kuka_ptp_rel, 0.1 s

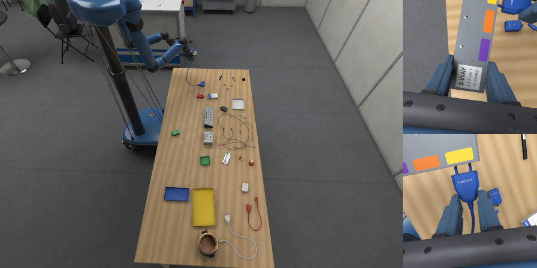R joints -11 3 110 3 -90 146, 521 -119 1035, 37 12 -92, 68 -71 18, 26. L joints -22 -6 112 8 -64 153, 497 17 1030, 57 -36 -74, -69 -70 -18, 49. Torso joints 845. Base. Camera -205 -1678 2206, 28 53 -80, 88 -47 -1

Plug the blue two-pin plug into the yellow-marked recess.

R: PTP_REL {A1 -0.04, A2 0.08, A3 -0.07, A4 -0.02, A5 -0.01, A6 0.04}
R: GRIP(0.0)
L: GRIP(39.6)
